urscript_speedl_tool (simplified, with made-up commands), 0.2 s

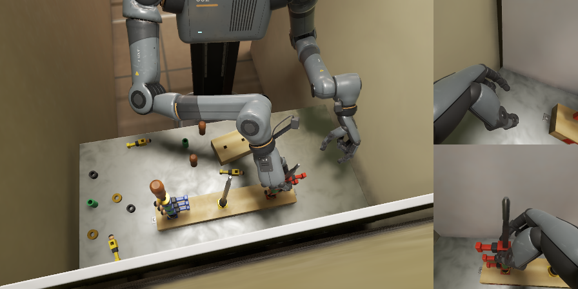R 225 709 216, 55 83 7, -6 12 -99, 9, tips 16 28 123, 25 62 125, 6 45 63, -14 43 56. L 421 798 334, -39 82 -42, -83 -12 54, 32, tips 17 -13 123, 27 -80 125, 6 -44 75, -13 -40 66. Camera 949, 4 91 41, 100 -4 0

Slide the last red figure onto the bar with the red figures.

right: speedl(in_tool([-0.026, 0.003, -0.066, -0.02, 0.01, 0.03]), a=5)
right: rq_move(196)
right: set_thumb([-0.001, -0.053, 0.000])
right: set_index([0.006, 0.059, 0.000])
right: set_middle([0.000, -0.005, 0.030])
right: set_ring([-0.001, -0.005, 0.025])
left: speedl(in_tool([0.000, 0.000, 0.000, 0.00, 0.00, 0.00]), a=5)
left: rq_move(170)
left: set_thumb([0.000, 0.000, 0.000])
left: set_index([0.000, 0.000, 0.000])
left: set_middle([0.000, 0.000, 0.000])
left: set_ring([0.000, 0.000, 0.000])
